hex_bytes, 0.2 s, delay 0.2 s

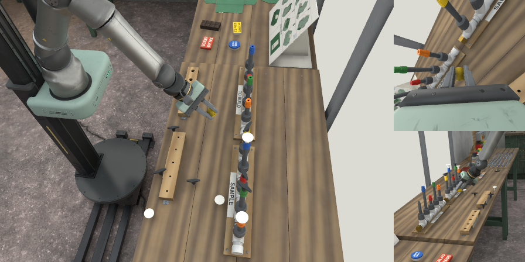R 9 827 665, 67 73 -11, -66 52 -55, 20. Camera 959, -4 81 58, 100 5 0

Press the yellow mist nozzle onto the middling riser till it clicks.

75072C7C38147E09D2FFF
